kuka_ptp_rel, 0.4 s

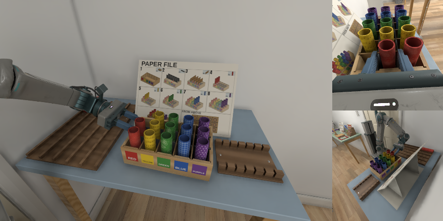R joints -39 12 -26 117 -63 82 -53, 466 -94 99, 6 -93 -36, -100 -6 0, 44. Torso joints 231. Camera 95 -320 427, 80 26 -54, 30 -95 -1

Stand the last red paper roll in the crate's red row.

PTP_REL {A1 -3.87, A2 2.49, A3 2.52, A4 -8.84, A5 7.82, A6 7.56, A7 0.19}
